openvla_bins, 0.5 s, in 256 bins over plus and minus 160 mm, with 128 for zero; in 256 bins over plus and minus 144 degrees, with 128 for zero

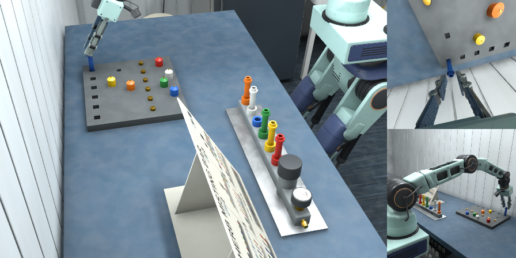R -324 -259 1493, -48 75 46, 21 60 -77, 30. Base. Camera 834, -1 -78 -62

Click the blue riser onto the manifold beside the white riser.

128 128 128 128 128 128 0 128 128 128
